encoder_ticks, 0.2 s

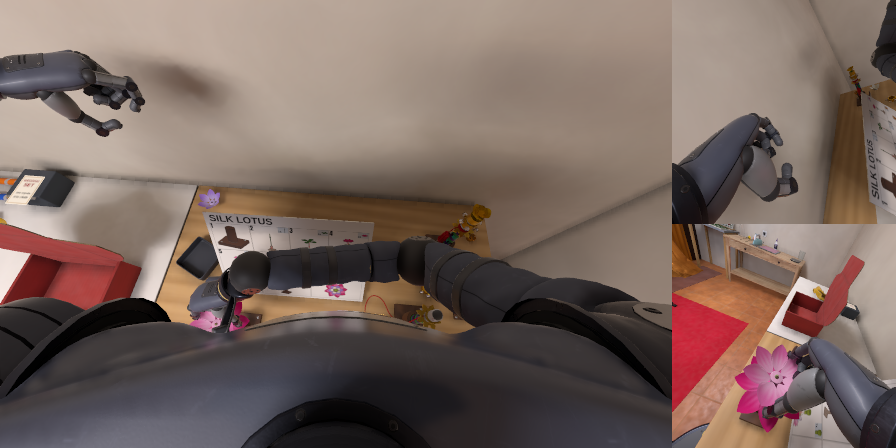R joints 32 -8 -91 95 40 -57 19, 141 268 205, -33 8 -94, 11 99 4, 52, tips 17 2 127, 16 94 127, 6 44 72, -10 40 64, -21 39 57. L joints 120 93 -115 107 -44 59 124, 442 347 494, 15 -31 -94, -48 81 -35, 17, tips 17 -25 107, 17 -69 108, 6 -44 75, -10 -40 66, -21 -39 59. Torso joints 918. Base. Head 0 66. Camera 108 1 806, 41 0 -91, 0 -100 0
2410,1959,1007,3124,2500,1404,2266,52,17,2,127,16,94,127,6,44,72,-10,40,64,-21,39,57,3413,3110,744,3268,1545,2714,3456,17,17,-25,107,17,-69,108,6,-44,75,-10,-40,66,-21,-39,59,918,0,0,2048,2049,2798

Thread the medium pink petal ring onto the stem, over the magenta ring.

2426,1947,1023,3100,2564,1381,2251,0,16,38,125,17,54,125,6,44,69,-10,40,61,-20,40,55,3411,3106,742,3263,1548,2712,3454,17,17,-25,107,17,-69,108,6,-44,75,-10,-40,65,-21,-39,59,918,0,0,2048,2050,2798
